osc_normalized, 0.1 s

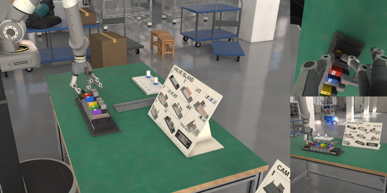R 361 -129 81, 0 0 -100, 97 23 0, 17, tips 0 -23 176, 30 103 173, 0 17 178, -30 103 173. Base. Camera -108 -1741 809, 43 80 -42, 88 -47 0

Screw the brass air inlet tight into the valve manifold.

[0.000, 0.000, 0.000, -0.002, -0.001, -0.017, 0.78, 0.000, -0.021, 0.001, 0.000, 0.014, -0.005, 0.000, 0.019, 0.000, 0.000, 0.014, -0.005, 0.000, 0.000, 0.000]
